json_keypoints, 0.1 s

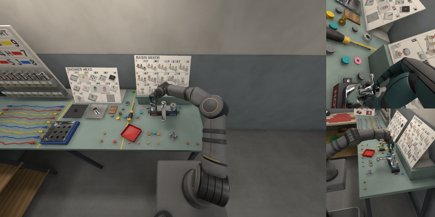R 585 230 921, 1 -3 -100, 70 71 -2, 19, tips 13 17 104, 13 61 106, 5 36 61. Base. Head 0 50. Camera 17 159 1527, 64 0 -77, 0 -100 0
{"arm": {"points": [584.1, 234.0, 1041.2, 571.4, 216.2, 921.7, 598.5, 243.6, 920.9], "thumb": [12.8, 17.5, 104.3], "index": [13.1, 60.8, 105.5], "middle": [5.4, 36.5, 60.7]}, "base": [0.0, 0.0, 0.000], "head": [-0.001, 0.873]}

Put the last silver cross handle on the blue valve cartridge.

{"arm": {"points": [584.2, 234.7, 1055.6, 571.3, 216.6, 936.1, 598.8, 244.5, 935.3], "thumb": [13.0, 16.9, 104.3], "index": [12.3, 61.4, 105.5], "middle": [5.4, 37.1, 62.0]}, "base": [0.0, -0.1, 0.000]}
